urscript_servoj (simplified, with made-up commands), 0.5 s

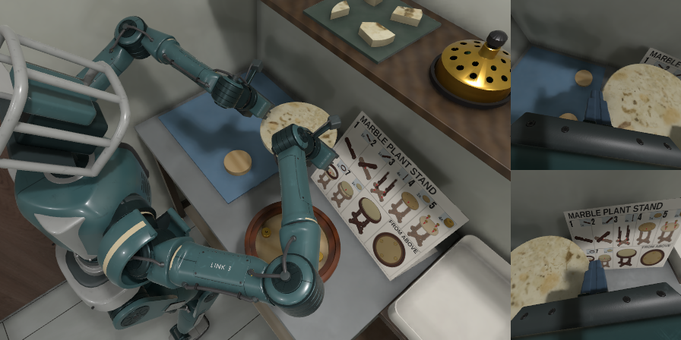R joints 130 59 -119 114 -109 66 63, 542 -288 329, 69 -9 -72, -8 -100 4, 0. L joints 113 4 -98 88 68 -82 -93, 544 -60 327, 70 2 -71, 0 -100 -3, 0. Torso joints 402. Base. Camera 32 -572 1073, 37 42 -83, 74 -67 -1
right: servoj([2.2751, 1.0296, -2.0812, 1.9953, -1.9048, 1.1546, 1.0980])
right: rq_move(255)
left: servoj([1.9722, 0.0669, -1.7123, 1.5445, 1.1893, -1.4268, -1.6234])
left: rq_move(255)
set_torso([0.402])
set_base([0.000, 0.000, 0.0000])

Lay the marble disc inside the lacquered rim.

right: servoj([2.2840, 1.0401, -2.0616, 2.0188, -1.8856, 1.1276, 1.0904])
right: rq_move(254)
left: servoj([1.9783, 0.0565, -1.6866, 1.5582, 1.1861, -1.3969, -1.6110])
set_base([0.000, 0.000, -0.0008])
